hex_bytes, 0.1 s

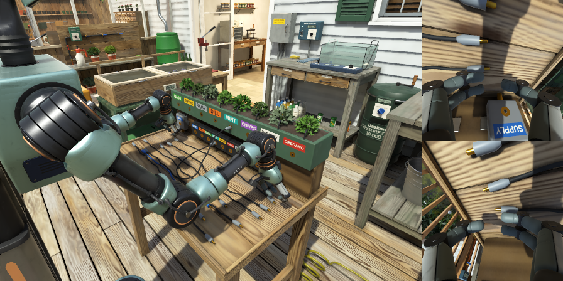R 218 588 676, 31 95 2, -47 13 87, 24, tips 0 -21 129, 12 20 130, -12 20 131. L -229 587 1218, 9 95 29, -76 -13 64, 25, tips 0 21 129, 12 -20 130, -12 -20 131. Base. Camera 629, -1 47 89, 100 3 0

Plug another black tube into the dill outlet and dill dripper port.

7FF81B7F781D8158DFCE38008008008008008008008008007FA7EE7ED7DF819721CE1800800800800800800800800800800800800
